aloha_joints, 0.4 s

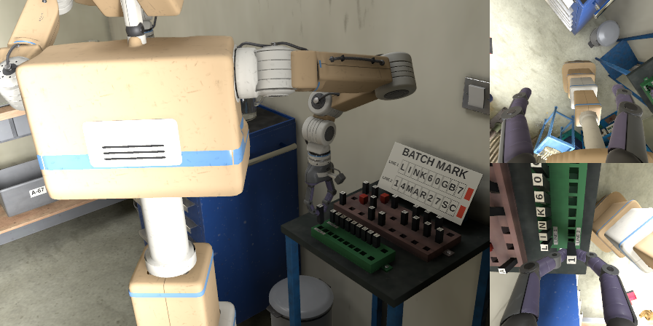R joints 67 69 -106 125 -62 -28 10, 214 -376 87, 0 0 -100, -64 77 0, 8, tips 0 -13 145, 0 12 146. L joints 125 3 -110 84 -77 37 -102, 398 99 388, 0 0 -100, 0 -100 0, 126, tips 0 75 146, 0 -74 147. Torso joints 706. Base. Camera -1059 -342 859, 89 11 -44, 9 -99 -8
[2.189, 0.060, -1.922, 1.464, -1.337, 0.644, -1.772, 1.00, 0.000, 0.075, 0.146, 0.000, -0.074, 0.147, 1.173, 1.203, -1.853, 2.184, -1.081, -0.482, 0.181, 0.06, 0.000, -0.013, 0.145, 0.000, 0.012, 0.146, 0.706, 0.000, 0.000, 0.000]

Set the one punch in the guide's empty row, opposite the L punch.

[2.189, 0.059, -1.922, 1.463, -1.337, 0.644, -1.772, 1.00, 0.000, 0.075, 0.146, 0.000, -0.074, 0.147, 1.149, 1.191, -1.857, 2.157, -1.051, -0.493, 0.159, 0.00, 0.000, 0.007, 0.135, 0.000, -0.018, 0.129, 0.706, 0.000, 0.000, 0.000]
